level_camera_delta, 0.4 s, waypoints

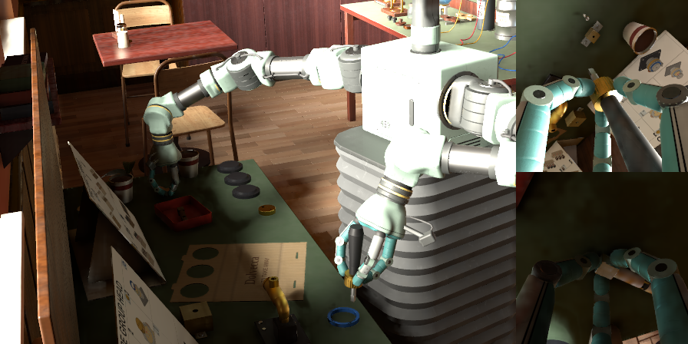R -326 933 2213, 0 100 0, -65 0 76, 17, tips 0 -12 147, 16 9 147, -16 9 147. L 128 731 1290, -44 87 -23, 2 -25 -97, 26, tips 0 22 146, 15 -8 144, -21 -11 146. Base. Camera 952, -3 37 93, 100 7 0

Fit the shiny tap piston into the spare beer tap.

R500472500500501500483t500519488i471484480m528485482 L500500500500500500485t499488495i490505495m516513491 B500500500
